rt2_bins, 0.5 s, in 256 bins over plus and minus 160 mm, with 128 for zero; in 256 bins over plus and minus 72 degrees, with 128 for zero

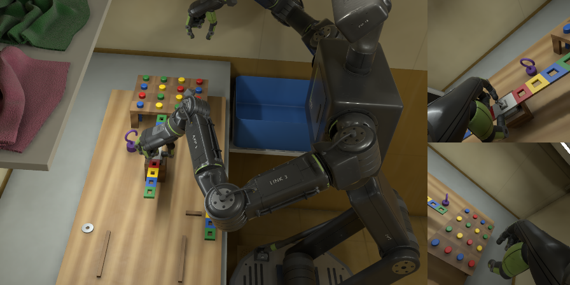R 420 -354 278, 0 0 -100, 100 0 0, 21, tips 15 21 125, 15 72 125, 6 43 74, -10 40 66, -21 39 59. L 522 19 100, 0 -1 -100, -100 1 0, 20, tips 16 -23 107, 18 -70 108, 6 -45 63, -10 -43 56, -22 -42 51. Base. Camera 388 1103 1161, -2 -74 -67, -100 -3 6

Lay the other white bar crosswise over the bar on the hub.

0 128 128 128 128 128 128 199 128 128 128 128 128 128 128 128 128 128 128 128 128 128 128 86 148 140 129 127 129 186 128 128 126 128 128 127 128 128 135 128 130 134 128 129 132 128 128 128
